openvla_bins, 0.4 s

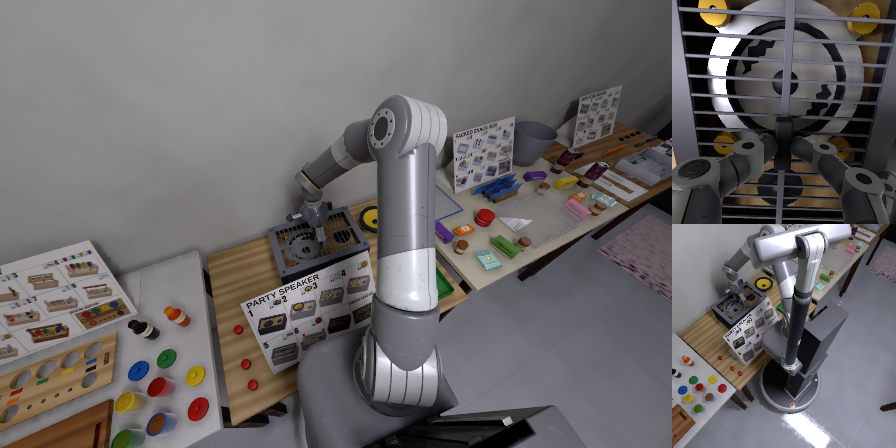R -76 39 959, 0 64 77, -37 -71 59, 10, tips 0 -19 175, 30 112 167, 0 15 178, -30 108 171. Base. Camera 940, 0 -64 -77

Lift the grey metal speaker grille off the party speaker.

128 123 122 128 128 128 1 128 128 128 128 120 133 128 128 128 128 127 129 128 128 128
